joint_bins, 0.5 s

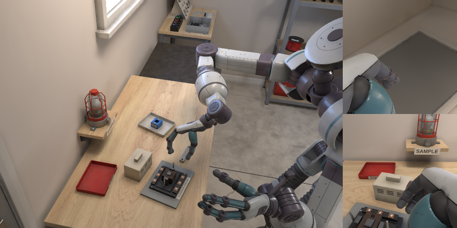R joints 109 38 -95 126 -145 85 -44, 681 8 1008, 28 43 -86, 84 -54 0, 61, tips 21 17 153, 30 99 155, 6 99 155. L joints 39 17 27 130 32 -43 75, 678 424 1290, 83 -53 18, -48 -84 -27, 119, tips 21 13 152, 30 -130 154, 6 -130 154. Torso joints 463. Camera 907 928 1952, -15 -78 -61, -99 15 5

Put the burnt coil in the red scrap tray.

127 127 130 127 126 124 131 132 128 128 128 128 128 128 128 128 128 128 128 128 128 128 128 128 255 128 128 128 128 128 128 128 128 128 128
